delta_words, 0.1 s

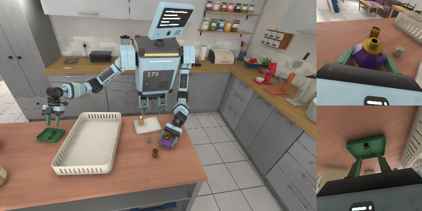R -644 668 699, -7 86 -51, 99 2 -10, 45. L 95 718 632, -49 37 -79, -85 0 53, 80. Base. Camera 744, 3 57 82, 100 -6 0

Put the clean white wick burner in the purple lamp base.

R right 37 up 38 away 7 tipaway 1 ccw 10 tipleft 4 L right 0 tipaway 0 close 10 B500500500
